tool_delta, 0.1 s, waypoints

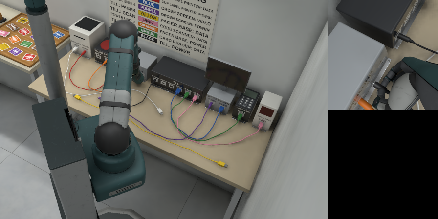R -96 1161 1281, -46 57 68, 65 74 -18, 1, tips 19 35 106, 19 55 107, 6 45 62. Base. Camera 2039, 5 74 67, 100 -6 0

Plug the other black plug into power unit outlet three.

R501502502500499500499t502515493i503486490m500500500 B500500500
